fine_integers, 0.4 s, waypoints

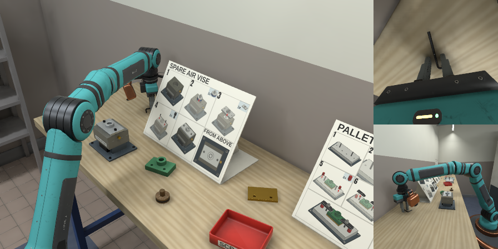R 853 367 892, 0 0 -100, -56 -83 0, 24. Camera -73 -764 1678, 61 60 -52, 69 -72 -3
85293,36749,89224,-30022,9202,39,2420

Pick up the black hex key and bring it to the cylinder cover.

85293,36756,89210,-30012,9201,73,20
